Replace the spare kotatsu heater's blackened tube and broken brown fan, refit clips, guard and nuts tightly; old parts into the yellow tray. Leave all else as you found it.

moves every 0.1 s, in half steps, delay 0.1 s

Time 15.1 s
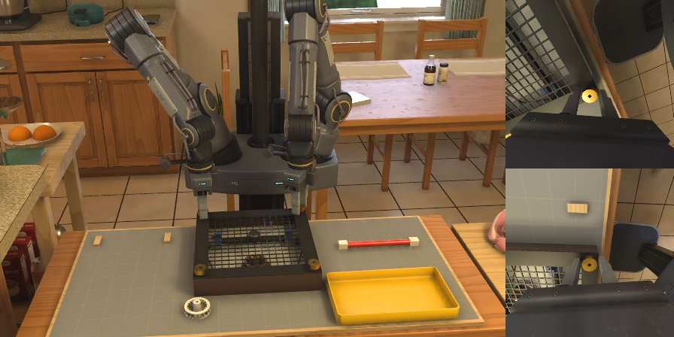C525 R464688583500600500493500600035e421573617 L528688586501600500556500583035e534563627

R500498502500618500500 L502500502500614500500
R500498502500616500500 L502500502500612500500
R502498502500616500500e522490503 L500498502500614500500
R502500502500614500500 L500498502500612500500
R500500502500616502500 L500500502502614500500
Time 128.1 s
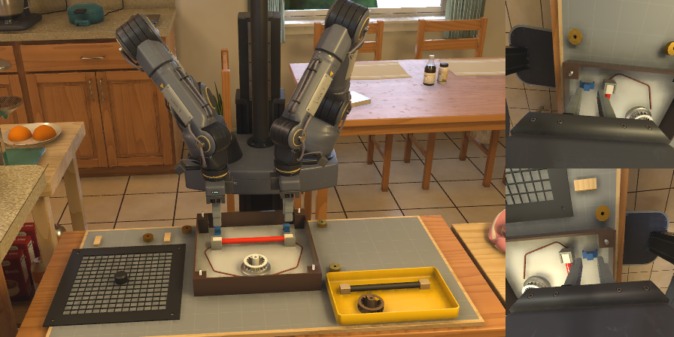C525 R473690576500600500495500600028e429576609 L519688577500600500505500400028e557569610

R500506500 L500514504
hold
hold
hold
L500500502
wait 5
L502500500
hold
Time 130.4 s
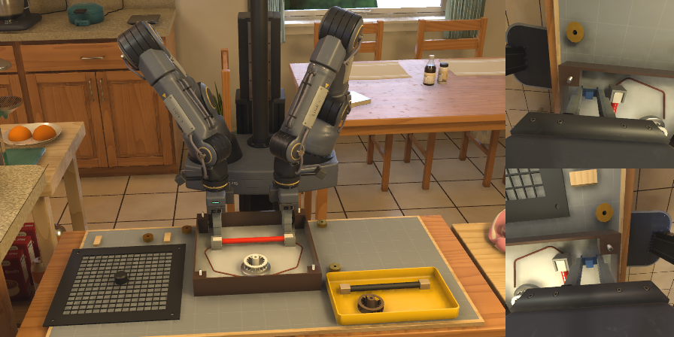C525 R473697576500600500495500600028e431579604 L519697578500600500505500400028e552573605

hold
hold
hold
hold
hold
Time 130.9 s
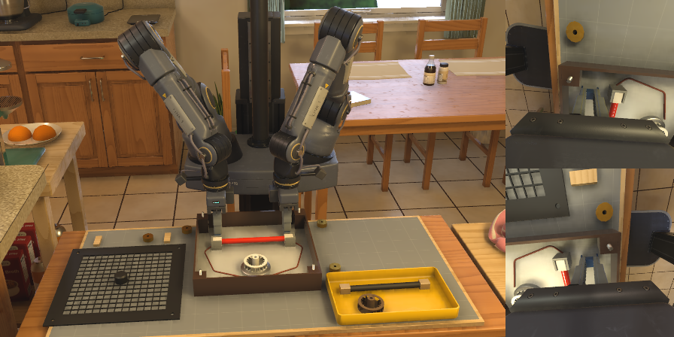C525 R474697576500600500495500600012e431579604 L519697578500600500505500400013e552573605

hold
R500486502 L500486502
R500474500 L500474500
R500460494 L501462492
R501456484 L503460478
R502462464 L503462460
R503478452 L505472448
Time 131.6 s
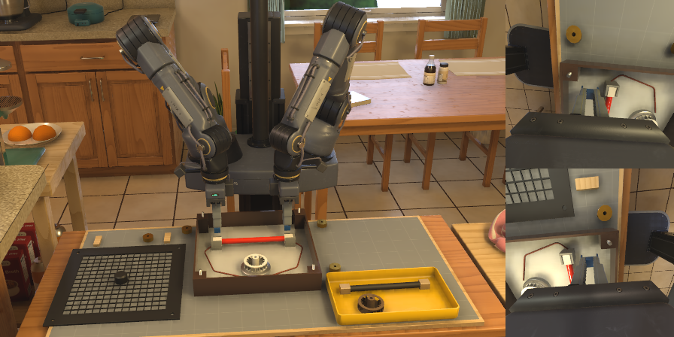C525 R474690574500600500495500600012e429576608 L519690576500600500505500400013e556571608

R503490452 L505484450
R501494458 L502494464
R500502476 L501506484
R501508492 L502510496
R500508500 L502508500498500500500
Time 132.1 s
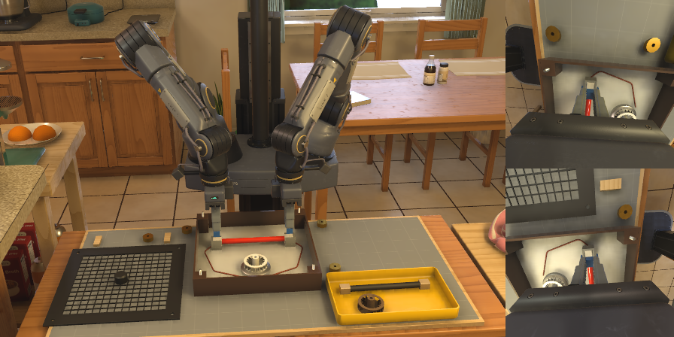C525 R474687563500600500495500600012e429579604 L520687565500600501505501400013e557573605

R500502502
hold
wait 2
R500500502 L500502502
R500504502 L500506502
R500510502 L500508502
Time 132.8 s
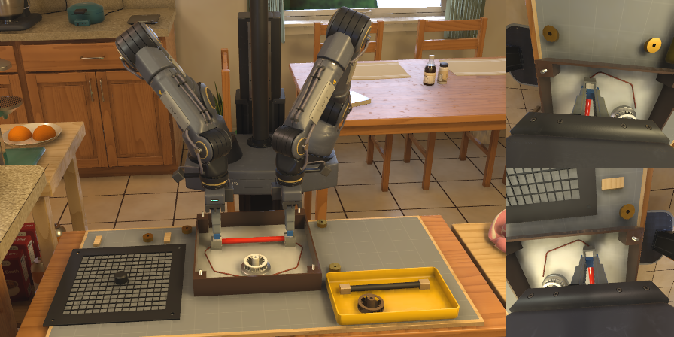C525 R474688563500600500495500600012e429580604 L520689565500600500505500400013e557573605

R500512502 L500510502
R500510502 L500510502
R500508502 L500510502
R500510500 L500510502
R500510502 L500510502
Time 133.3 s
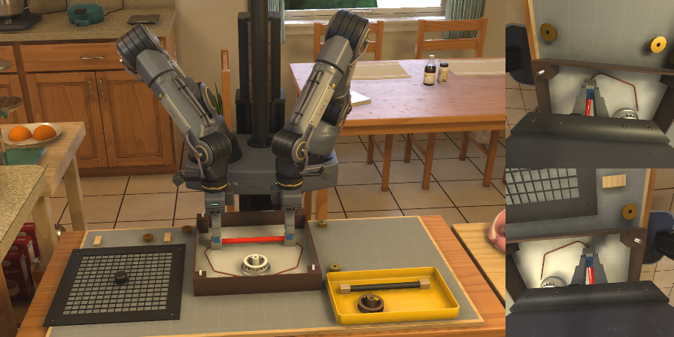C525 R474691563500600500495500600012e430581602 L520691565500600500505500400013e556574603

R500510502 L502510502
R500510502 L502510502
R498510502 L502510502
R498516502 L502516502
R498520502 L502520502
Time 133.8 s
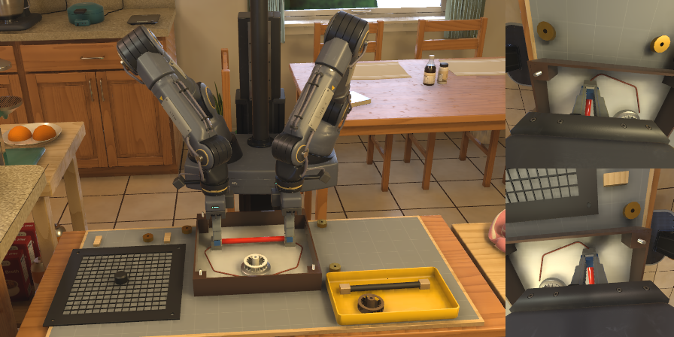C525 R474693563500600500495500600012e430582601 L520693565500600499505499400013e555575602

R498524502 L502524502
R498524502 L502526502
L502526502
hold
hold
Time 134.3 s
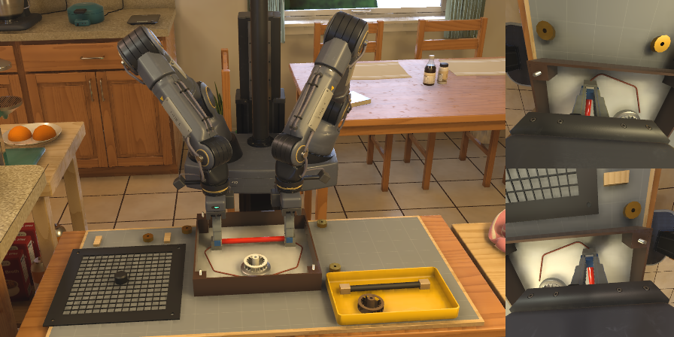C525 R474693563500600499495501600012e431582601 L520693565500600499505499400013e555576602

R498516502 L502516502
R498508502 L502508502
R498500502 L502500502
R498494502 L502494502
hold
R498492502
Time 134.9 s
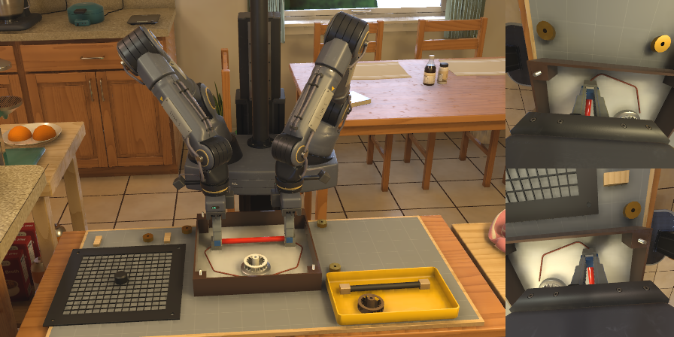C525 R474693563500600500495500600012e430582601 L520693565500600500505500400013e555576602

L502494502
hold
hold
R498496502 L502498502
R500498502500500500513 L500498502500500500513
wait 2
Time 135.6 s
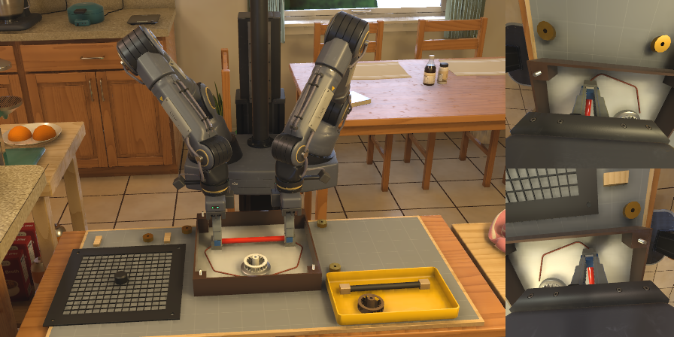C525 R474693563500600500495500600012e430582601 L520693565500600500505500400013e555575602

hold
hold
hold
hold
hold
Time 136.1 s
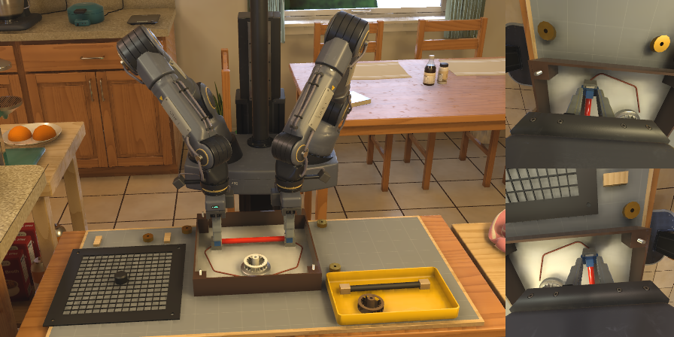C525 R474693563500600500495500600025e430582602 L520693565500600500505500400026e556575602

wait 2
R500486502 L500486502
R498472500500500500522 L502474500500498500514
R490468495 L506474498500488500500
R475476486 L516484493500474500500
R446488469e466510506 L533490484500444500500
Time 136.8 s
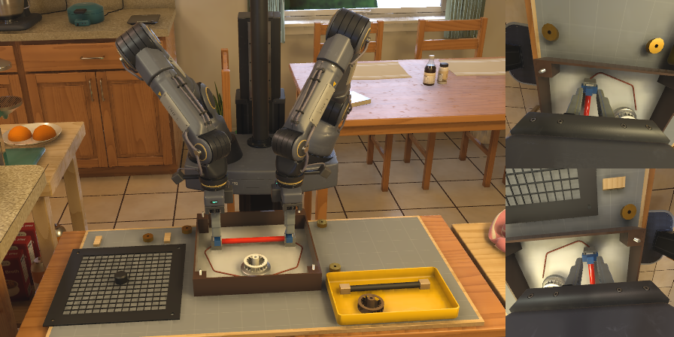C525 R473689562500600500495500600032e429580604 L520689565500600500509500400026e557574604

R415498449e454520503 L548490473500416500500
R396504439e452526499 L558490466500398500500
R390508435e456532495 L564488466500390500500
R386510433 L566488464500384500500
R386510435 L564488464500384500500
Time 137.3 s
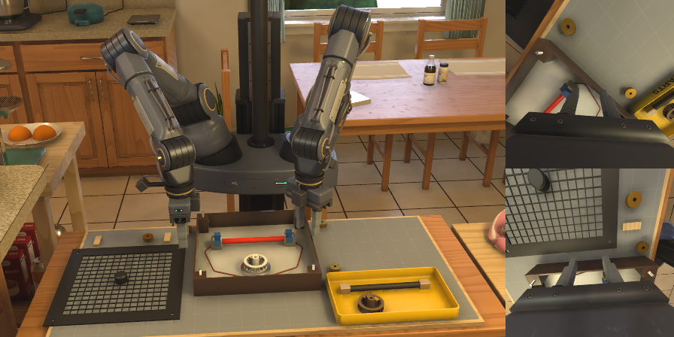C525 R451688549500600501495499600047e418585605 L533687558500600500574500433040e558572607

R390508437 L566490464500386498500
R396508439 L566490466500388498500
R417506451 L556490470500402500500
R435504462 L548492475500416500500e485506491
R465506480 L533494484500442500500
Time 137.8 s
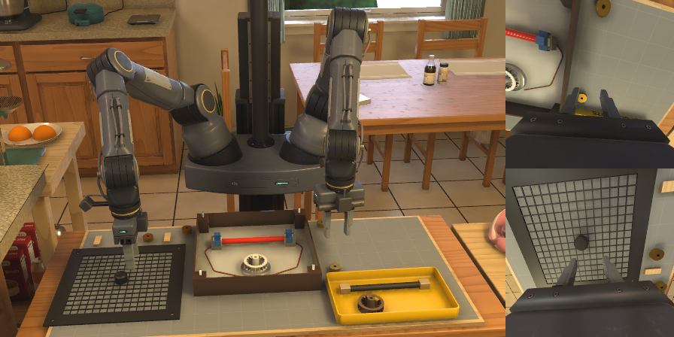C525 R424691533501600501495499600047e410596601 L549684548500600500596500527040e556572606

R483510491 L519496491500466500500
L510498497500484500500
hold
R502498502
hold
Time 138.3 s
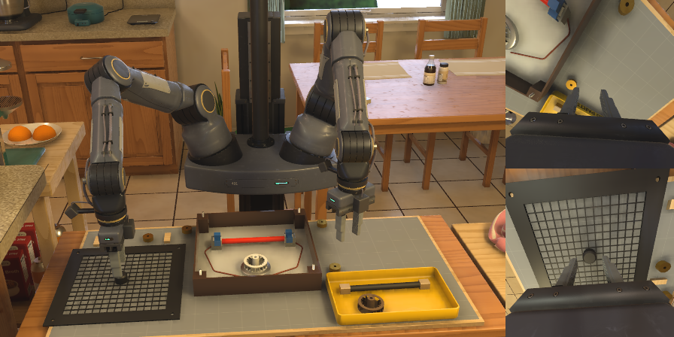C525 R418692530500600500495500600047e409599600 L554683545500600500584500555040e555573605

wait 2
R502506502
R500516502
R500528502
R500532500
R502528502
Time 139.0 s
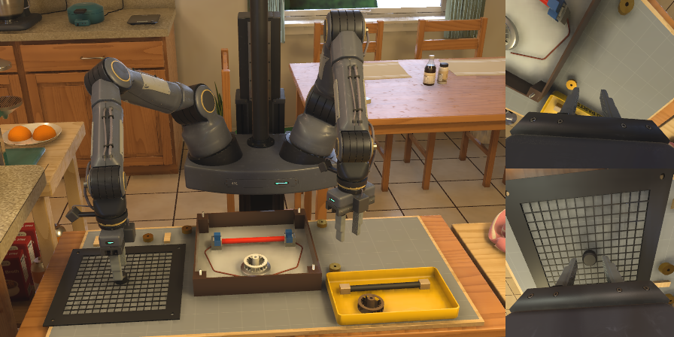C525 R418696530500600500495500600047e409600599 L554683545500600500584500554040e555573605

R500516502498500500500
R500508502
hold
hold
R502496502500500500460
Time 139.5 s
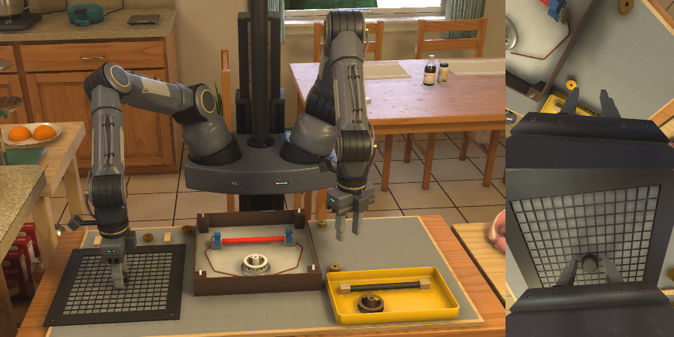C525 R418700530500600500495500600047e409603598 L554683545500600500584500554040e555573605

R502496502500500500460
R502498502500500500460
hold
R500498502500500500464
hold
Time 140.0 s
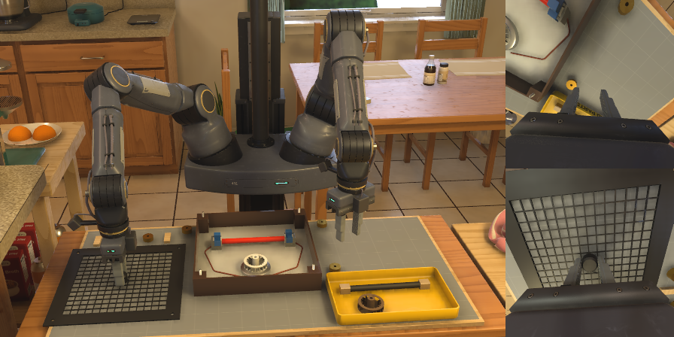C525 R419700530500600500495500600029e409603598 L554683545500600500584500554040e555573605

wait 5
R500482502
R502462502
R512436503
R525418508
R543422513
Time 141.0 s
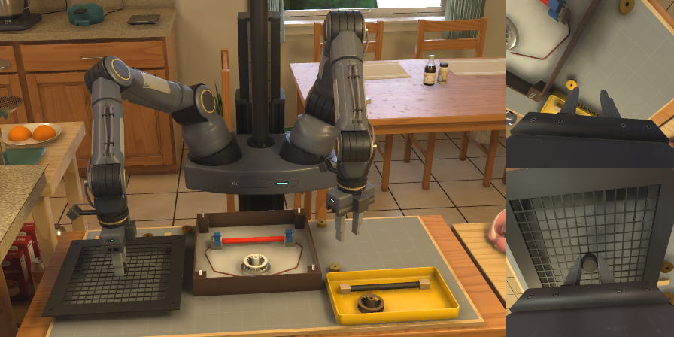C525 R420692530500600500495500600029e409599599 L554683545500600500584500554040e555573605

R563442520
R588470526e524472506
R610484533e530476500
R619494537
R623494538
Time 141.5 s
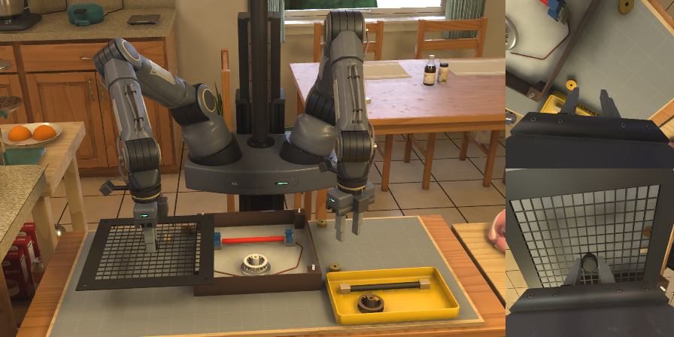C525 R441682536500600500496500600029e415589603 L554683545500600500584500554040e555573605

R621496538
R625496538
R623496538
R621496536
R619496537
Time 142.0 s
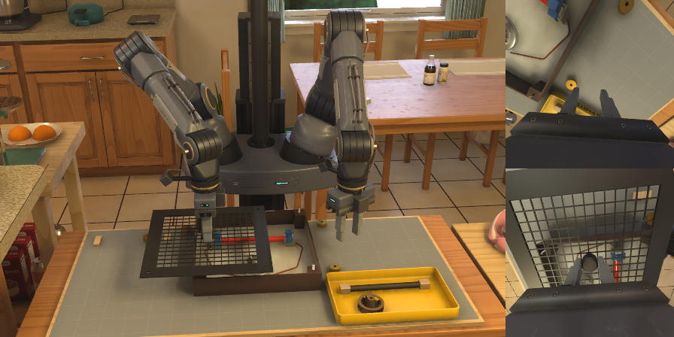C525 R473681546500600500496500600029e429584600 L554683545500600500584500554040e555573605

R608496535
R588496528
R563498520e535508486
R537502512500500500500e519510489
R516506507
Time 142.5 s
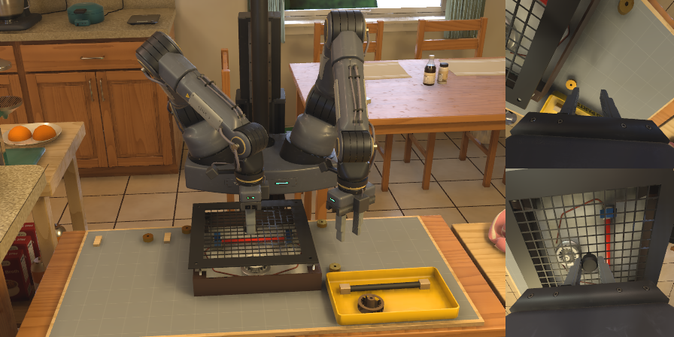C525 R495681552500600500495500600029e442584596 L554683545500600500584500554040e555573605

R504504502
R500500502
hold
hold
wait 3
R498502502
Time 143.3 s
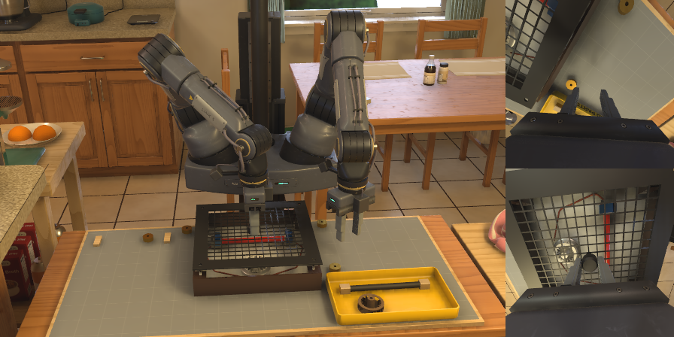C525 R497683553500600500495500600029e444585595 L554683545500600500584500554040e555573605

R498506502
R500508502
R500508500
R500508500
R498508502
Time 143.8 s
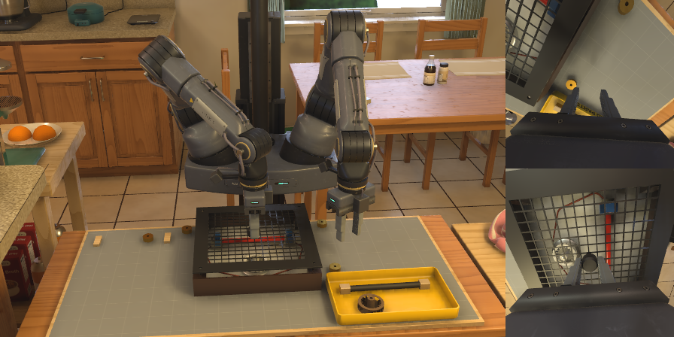C525 R497685553500600500495500600029e444586594 L554683545500600500584500554040e555573605

R500508502
R500508502
R500508502
R500506502
R500504502
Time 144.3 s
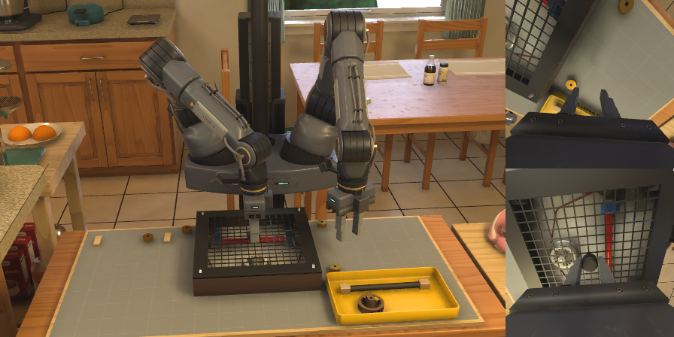C525 R497688553500600500495500600029e445587593 L554683545500600500584500554040e555573605

R500500502500500500515
R498500502
hold
hold
hold
hold
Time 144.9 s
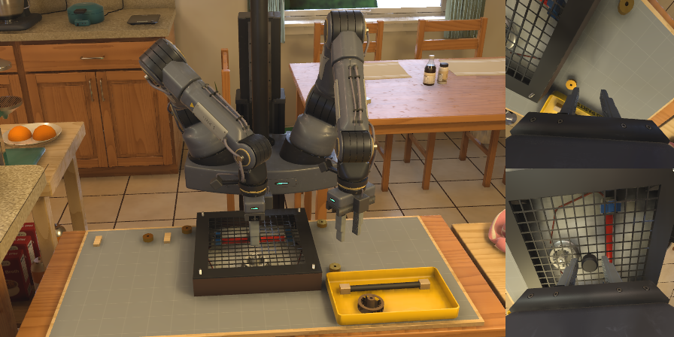C525 R497689553500600500495500600044e445588593 L554683545500600500584500554040e555573605

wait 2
R500482502 L498500500498492500500
R500466502498498500496 L496500498498482500500
R494460504498496500500 L494502496500464500500
R482466507500490500500 L492506493502446500500
R453480515502472500500 L489510491500430500500
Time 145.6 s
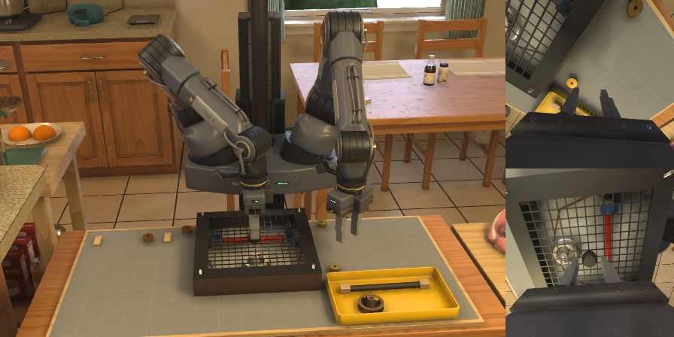C525 R497683553500600499494501600040e444585595 L553684545500600500576501565040e553574604

R423492523500450500500 L487512489500422500500
R394504533500432500500 L487510487500414500500
R382514538500424500500 L485510487500414500500
R374520540500420500500 L485512487500414500500
R374522538500418500500 L487512487500414500500
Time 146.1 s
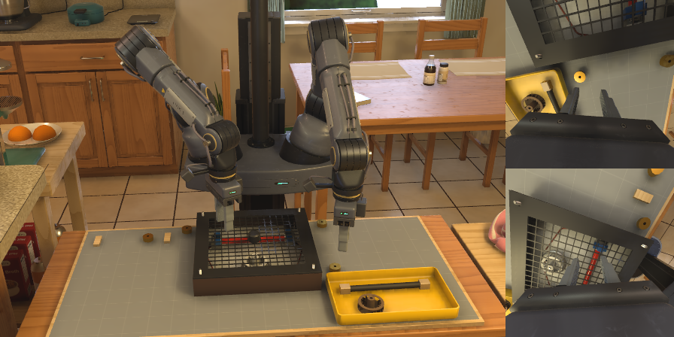C525 R476682559500600500450500587040e427581604 L550687541500600500515500599040e543578601

R374522538500416500500 L487510487500414500500
R376522538500418500500e421508557 L489510487500418498500
R382520538500422500500e430510559 L489510489500430500500
R388520535500426502500 L491508491500442500500
R408516530500436502500 L496504494498454500500
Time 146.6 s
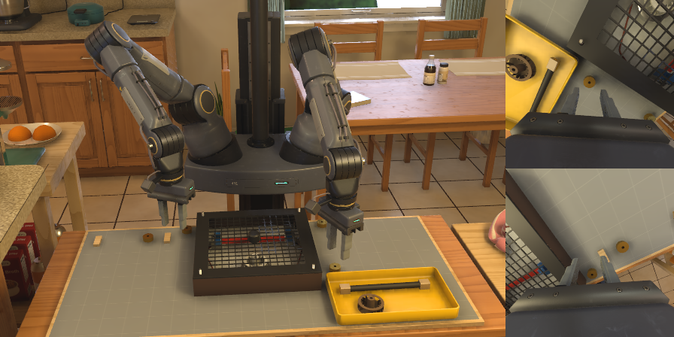C525 R443688569501600500405501531040e406582619 L547690537500600500445500583040e533584598

R433512522500454500500 L498504496498468500500
R461512513500472500500 L500508500500484500500
R484512505 L502510500
R496508502500496502500 L502508502500500500500
hold
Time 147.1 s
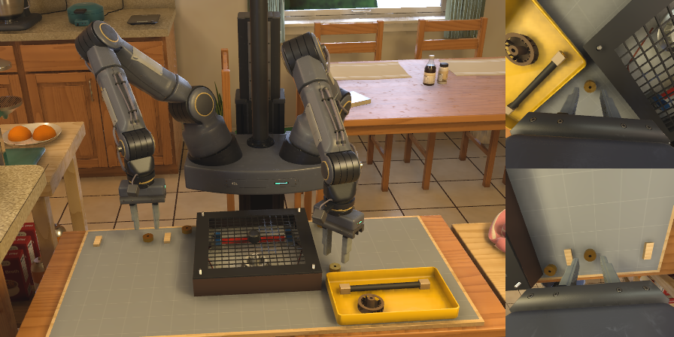C525 R428692573500600500400500495040e398583627 L546692536500600500426500567040e529586597

hold
hold
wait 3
R502498500
hold
hold
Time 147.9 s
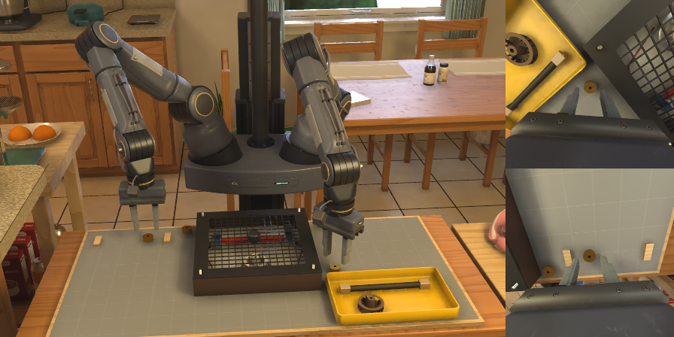C525 R427693573500600500400500495040e399584626 L546693536500600500426500567040e529586597

hold
R502508502 L500508502
R502518502 L500518502
R502530500 L500532502
R502536500 L500538502
R502532502 L500532502
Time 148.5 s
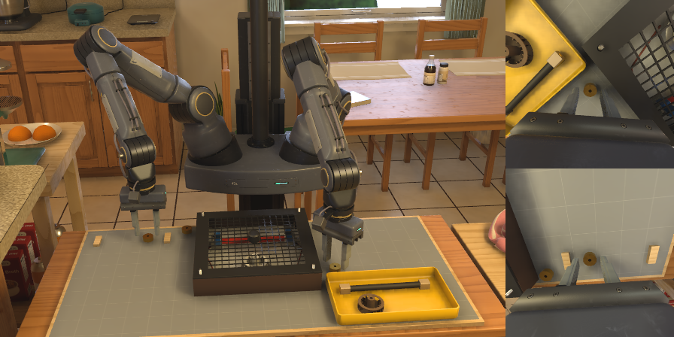C525 R428697573500600500400500495040e398586624 L546697536500600500426500567040e529588595

R502520502 L500518502
L500508502
hold
hold
R502498502500500500482 L502498502500500500482
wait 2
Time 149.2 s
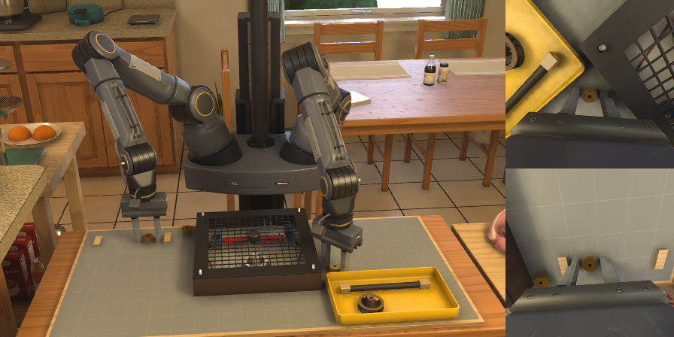C525 R428701573500600500400500495040e397589621 L545701536500600500426500567040e529591593

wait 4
R500498502500500500496 L500500502500500500496
hold
hold
hold
R502484500 L502492502
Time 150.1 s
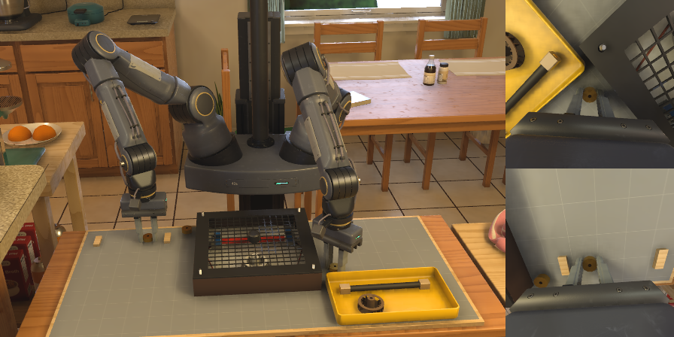C525 R428701573500600500400500495025e397589621 L545701536500600500426500567026e529591593

R506470496 L500484502
R521456477500496500500 L500468500498498500500
R537452454500492500500 L498456496498494500500
R555452426500488500500 L489444489500482500500
R568454407500486500500 L479438481500470500500
